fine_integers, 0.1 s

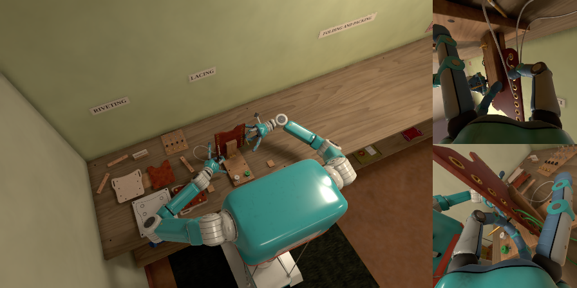R 460 -72 169, 0 99 -14, -1 -14 -99, 0, tips 0 -6 112, 90 0 114, 0 7 112, -89 0 114. L 441 92 113, 61 -70 -38, 46 70 -55, 18, tips 0 16 111, 94 0 110, 0 -16 111, -96 0 109. Base. Camera -244 330 1379, 51 -17 -84, -40 -92 -5
45958,-7239,16885,-17147,72,43,0,0,-553,11186,8953,0,11388,0,667,11190,-8892,0,11365,44061,9230,11304,2253,20779,-9488,1832,0,1582,11140,9414,0,11041,0,-1590,11105,-9602,0,10860,0,0,0

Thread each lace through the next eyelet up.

46007,-7232,16873,-17145,75,45,0,0,-338,11042,8945,0,11396,0,259,10960,-8899,0,11357,44537,8634,10974,2252,20791,-9453,1795,0,1580,11141,9732,0,10726,0,-1513,11092,-9625,0,10839,17,0,0
